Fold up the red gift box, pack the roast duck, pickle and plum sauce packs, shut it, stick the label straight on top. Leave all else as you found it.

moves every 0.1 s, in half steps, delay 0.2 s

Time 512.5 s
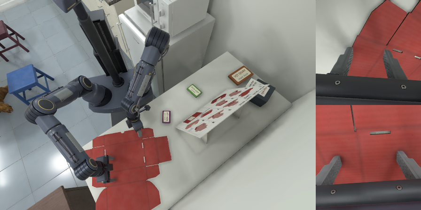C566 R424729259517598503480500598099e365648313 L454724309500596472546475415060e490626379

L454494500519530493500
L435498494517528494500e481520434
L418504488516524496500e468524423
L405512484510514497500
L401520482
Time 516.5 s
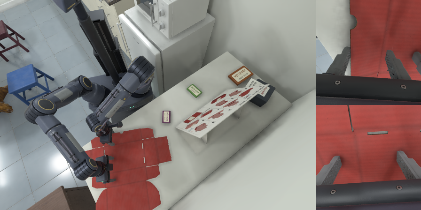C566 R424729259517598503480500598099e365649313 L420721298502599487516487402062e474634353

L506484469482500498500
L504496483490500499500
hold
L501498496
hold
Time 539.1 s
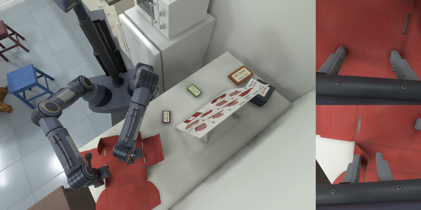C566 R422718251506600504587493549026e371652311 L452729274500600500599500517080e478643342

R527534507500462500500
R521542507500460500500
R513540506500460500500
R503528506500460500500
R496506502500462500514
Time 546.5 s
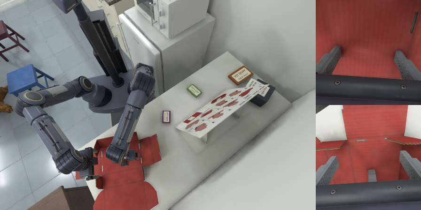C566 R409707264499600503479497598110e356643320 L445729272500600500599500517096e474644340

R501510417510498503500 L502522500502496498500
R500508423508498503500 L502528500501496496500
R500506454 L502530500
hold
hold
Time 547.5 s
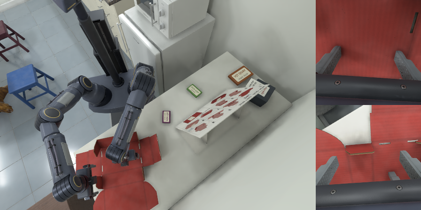C566 R409710246498600509478490597110e369658306 L445729272500600500599500517096e474644340

R498566502
R497540508
R496512517
R496490517
R498480512
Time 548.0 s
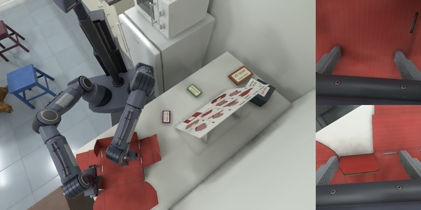C566 R409723248497600509478490597110e365658306 L445729272500600500599500517096e474644340

R498474518
R497472523
R496474529504500501500
R496474533506500501500
R495476539510500501500e487488510
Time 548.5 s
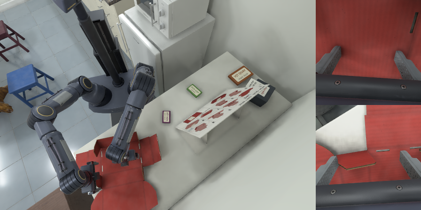C566 R408716251498600508479492597110e363653309 L445729272500600500599500517096e474644340

R492478545512500502500e485490510
R490482550513500504500
R492490549512500502500
R490496552
R490504548506498501494
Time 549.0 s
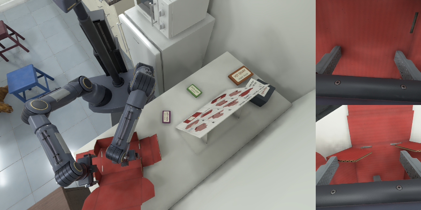C566 R406710261497599512479487597110e358648314 L445729272500600500599500517096e474644340

R492514533492498499500
R496520517479500497478
R497520510483500496500
R499524508492500497461
R501526508496500499500
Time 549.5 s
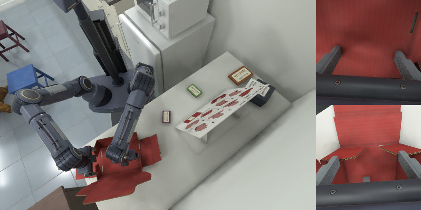C566 R405711267499600502478498598091e352641322 L445729272500600499599500517096e474644339

R501524508498500500474
R501522510
R503516508
R503516508
R503516508
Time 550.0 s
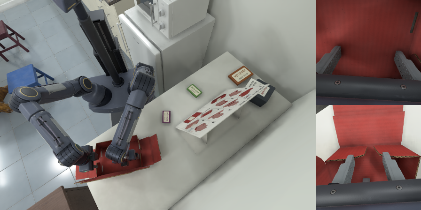C566 R405713268500600499478501598049e351641323 L445729272500600500599500517096e474644339

hold
hold
R501518508502500500493 L502494500
R501518506 L502458502501496496460
L511422511498496498460
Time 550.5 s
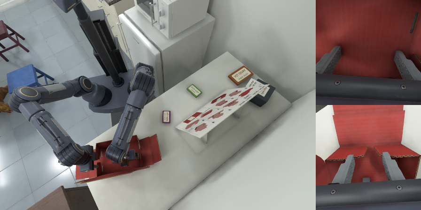C566 R405713268500600498478502598049e351641323 L445729272501600500598499517096e474644340

R501520506 L523406523496498501460
L538408527494500501460
R501522506 L550418526492502501460
L572442523492500499460
L589468519492500499500
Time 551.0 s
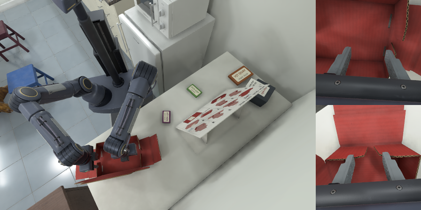C566 R406713268500600498478502598049e351640323 L452707277501600496598500518053e479635352

L599486516492500499500
L601494513494500499500
L599498514494500497500
L602500513494500497500
L599502514494500499500
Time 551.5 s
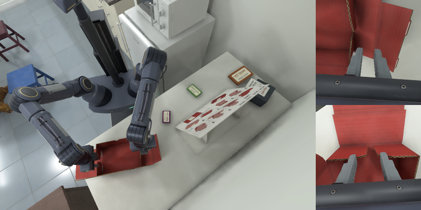C566 R406713268500600498478502598041e351641323 L478702281502599489598500518020e489631364

L595512514494500499500
L558546509
L525572505500500500500
L504556501502500500500
hold
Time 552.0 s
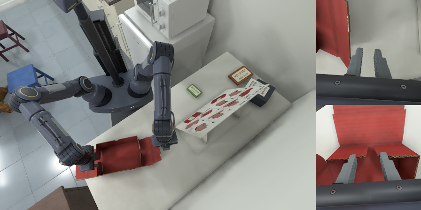C566 R406713268500600498478502598041e351641323 L496711284502599485598500518020e495632368

L498500502
hold
hold
hold
L487498490
L473494479
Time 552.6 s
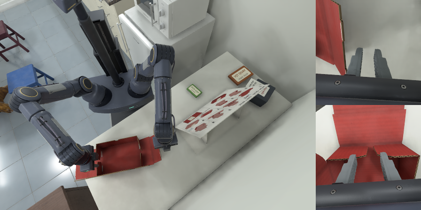C566 R406713268500600498478502598041e351641323 L497714284503599486598500518020e495632367

L459480479
L450466484494500499500
L443462481483500496500
R497518504504500501492 L441464477473500495503
R497518504502500500500 L436468474467500496500
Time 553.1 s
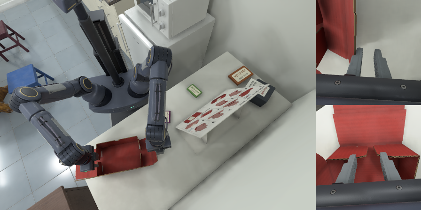C566 R406713268500600498478502598041e351641323 L486708279504598481598499518020e491631366

R498520502500500500500 L439476478467500496516
R498520502500500500500 L441484479469500498500
R498518500498500500500 L445494481470500504530
L462508485473498513500
L472516487476498519514
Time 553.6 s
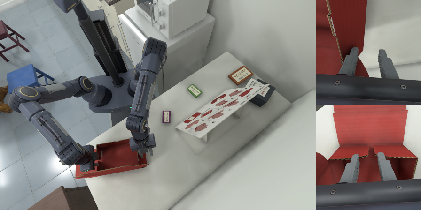C566 R406714268501600496479504598032e350640324 L470702272506588454598503518050e487627371

L487524492480498521500
L494530497487500522503
L496534499492500519500
L492530499496500517496
L482520498
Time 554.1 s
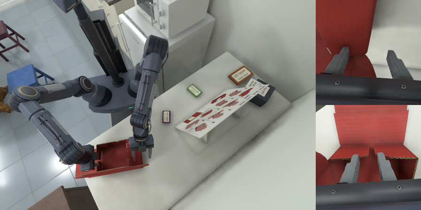C566 R406714268501600496479504598032e350640324 L466709270491579440595524517067e490628373

L471512496500500502495
L467508496503500492500
L469508496504500485500
L477510497504500481500
L488512500503500479500
